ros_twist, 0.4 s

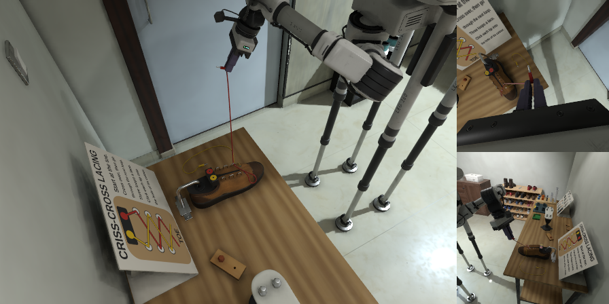R 691 -78 1145, 42 -11 -90, -26 -97 0, 6. Camera 981 686 1734, -20 -59 -78, -92 39 -6

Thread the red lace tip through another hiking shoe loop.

twist: {linear: {x: -0.058, y: -0.050, z: 0.174}, angular: {x: -0.35, y: -0.17, z: 0.61}}
gripper: {position: 0.000}
